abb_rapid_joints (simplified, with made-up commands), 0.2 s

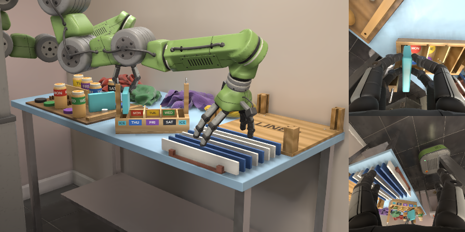R joints 70 16 72 10 131 151 -111, 290 -607 156, 11 33 -94, -95 31 0, 126, tips 18 -74 147, 18 74 147, -18 74 147, -18 -74 147. L joints -19 -10 79 41 125 148 -83, 484 38 150, -6 -6 -100, 73 -68 0, 15, tips 18 15 146, 18 -15 146, -18 -15 146, -18 15 146. Torso joints 750. Base. Camera -622 -1323 532, 68 68 -27, 70 -71 0
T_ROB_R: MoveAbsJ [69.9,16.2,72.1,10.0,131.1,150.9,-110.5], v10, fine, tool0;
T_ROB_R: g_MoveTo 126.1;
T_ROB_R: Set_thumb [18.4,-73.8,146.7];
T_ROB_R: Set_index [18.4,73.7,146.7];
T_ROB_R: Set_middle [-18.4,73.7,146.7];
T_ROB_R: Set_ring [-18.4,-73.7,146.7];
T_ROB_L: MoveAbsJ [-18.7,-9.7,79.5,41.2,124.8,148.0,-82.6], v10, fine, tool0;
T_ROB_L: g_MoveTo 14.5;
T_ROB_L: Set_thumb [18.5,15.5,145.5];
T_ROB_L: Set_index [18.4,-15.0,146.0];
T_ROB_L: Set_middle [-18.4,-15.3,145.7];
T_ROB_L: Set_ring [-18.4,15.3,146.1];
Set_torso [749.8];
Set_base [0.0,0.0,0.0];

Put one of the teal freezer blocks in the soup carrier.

T_ROB_R: Set_middle [-18.4,73.6,146.7];
T_ROB_L: MoveAbsJ [-18.7,-9.8,79.6,41.2,124.8,148.1,-82.7], v10, fine, tool0;
T_ROB_L: g_MoveTo 0.3;
T_ROB_L: Set_thumb [18.4,-6.6,134.0];
T_ROB_L: Set_index [18.4,18.7,126.9];
T_ROB_L: Set_middle [-18.4,17.6,127.8];
T_ROB_L: Set_ring [-18.4,-18.5,126.4];
